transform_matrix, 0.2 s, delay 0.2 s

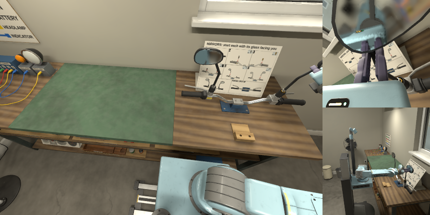R 534 -407 293, 100 2 0, 2 -86 -51, 10. Base. Camera 12 192 646, 58 7 -81, 12 -99 0
matrix: 0.009 0.019 1.000 0.534 -0.513 -0.858 0.021 -0.407 0.858 -0.513 0.002 0.293; gripper: 0.010
base: 0.000 0.000 0.000

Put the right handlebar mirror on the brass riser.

matrix: -0.023 -0.037 0.999 0.531 -0.511 -0.858 -0.044 -0.407 0.859 -0.512 0.001 0.286; gripper: 0.000
